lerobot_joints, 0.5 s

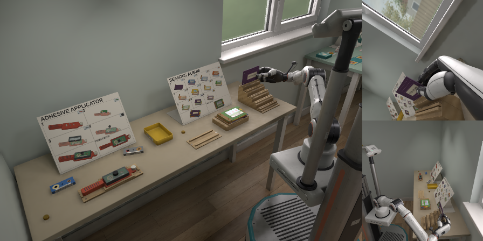R joints 29 63 56 51 118 -66, 756 -74 161, -21 97 9, 98 21 0, 1, tips 22 54 177, 34 75 178, 9 77 178, -14 57 94, -30 56 85. Torso joints 378. Base. Camera -716 944 924, 80 -25 -54, -32 -95 -4
{"j1.pos": 29.5, "j2.pos": 63.4, "j3.pos": 56.1, "j4.pos": 51.2, "j5.pos": 118.2, "j6.pos": -66.2, "grip.pos": 0, "thumb_x.pos": 21.5, "thumb_y.pos": 53.9, "thumb_z.pos": 177.3, "index_x.pos": 34.3, "index_y.pos": 74.8, "index_z.pos": 178.5, "middle_x.pos": 8.8, "middle_y.pos": 76.6, "middle_z.pos": 178.2, "ring_x.pos": -13.9, "ring_y.pos": 56.9, "ring_z.pos": 93.7, "little_x.pos": -30.3, "little_y.pos": 55.8, "little_z.pos": 84.9, "t1.pos": 377.8, "forward.pos": 0.0, "left.pos": 0.0, "turn_left.pos": 0.0}

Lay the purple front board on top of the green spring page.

{"j1.pos": 29.5, "j2.pos": 62.8, "j3.pos": 56.3, "j4.pos": 51.3, "j5.pos": 118.3, "j6.pos": -65.8, "grip.pos": 0, "thumb_x.pos": 26.6, "thumb_y.pos": 94.4, "thumb_z.pos": 158.2, "index_x.pos": 27.9, "index_y.pos": 52.4, "index_z.pos": 169.5, "middle_x.pos": 7.0, "middle_y.pos": 58.2, "middle_z.pos": 168.0, "ring_x.pos": -13.8, "ring_y.pos": 56.8, "ring_z.pos": 85.8, "little_x.pos": -29.2, "little_y.pos": 56.9, "little_z.pos": 78.2, "t1.pos": 377.8, "forward.pos": 0.0, "left.pos": 0.1, "turn_left.pos": 0.0}
